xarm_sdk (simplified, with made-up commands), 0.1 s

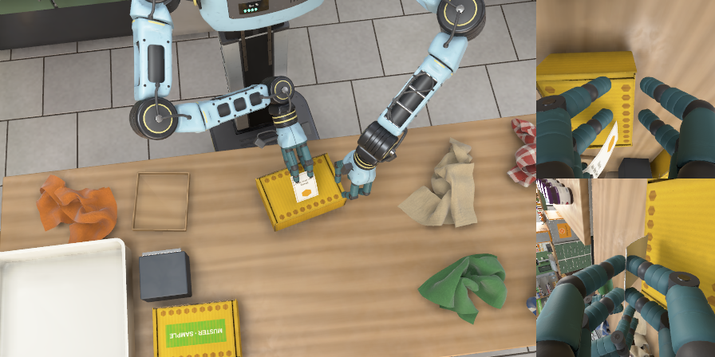R 453 -16 164, 82 6 -57, -57 -5 -82, 0, tips 19 -6 131, 19 6 131, -19 5 131, -19 -7 130. L 503 93 131, 8 -21 -98, 100 7 6, 26, tips 19 21 131, 19 -21 131, -19 -21 131, -19 21 131. Base. Camera 863 -200 1411, -32 7 -94, 27 96 -2
right.set_servo_cartesian([453.0, -15.9, 163.6, -125.1, -0.2, -85.5])
right.set_gripper_position(0)
right.move_thumb(18.6, -5.8, 131.3)
right.move_index(18.6, 6.5, 130.8)
right.move_middle(-18.6, 5.1, 130.5)
right.move_ring(-18.6, -7.5, 130.5)
left.set_servo_cartesian([502.6, 93.3, 131.3, 176.2, 12.2, 93.3])
left.set_gripper_position(198)
left.move_thumb(18.6, 21.0, 131.0)
left.move_index(18.6, -21.2, 131.1)
left.move_middle(-18.6, -21.0, 131.2)
left.move_ring(-18.6, 21.2, 130.6)
base.move(0.0, 0.0, 0.0)

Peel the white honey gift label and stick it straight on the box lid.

right.set_servo_cartesian([452.8, -16.2, 163.5, -125.1, 0.0, -85.3])
right.move_thumb(18.5, 0.8, 128.6)
right.move_index(18.6, -0.5, 128.8)
right.move_middle(-18.6, -1.4, 127.6)
right.move_ring(-18.6, -0.6, 127.4)
left.set_servo_cartesian([502.6, 92.9, 131.3, 176.2, 12.2, 93.3])
left.set_gripper_position(197)
left.move_thumb(18.5, 21.1, 131.0)
left.move_index(18.6, -21.7, 131.0)
left.move_middle(-18.6, -21.1, 131.1)
left.move_ring(-18.6, 21.4, 130.6)
